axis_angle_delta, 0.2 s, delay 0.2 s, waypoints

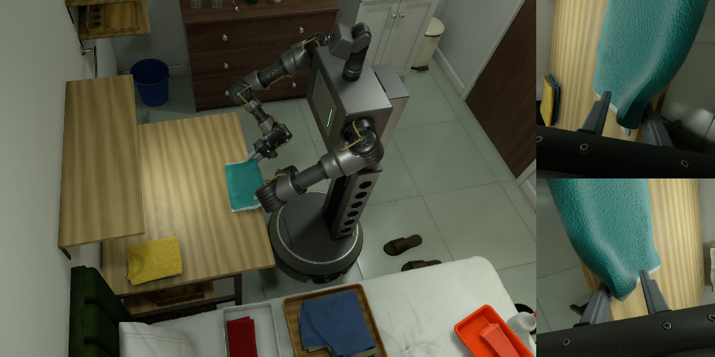R 377 -144 786, 76 15 -63, 64 1 77, 38. L 380 74 786, 76 -17 -63, -64 -1 -77, 39. Base. Camera 662 1045 2429, -17 -54 -82, -97 24 5

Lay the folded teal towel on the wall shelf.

right position: 0.1 0.0 -0.3; rotation: -0.76 0.51 -0.40 0.3; gripper: 2.9
left position: 0.3 0.0 -0.2; rotation: 0.07 0.96 -0.25 0.6; gripper: 3.0
base: 0.0 0.0 0.1
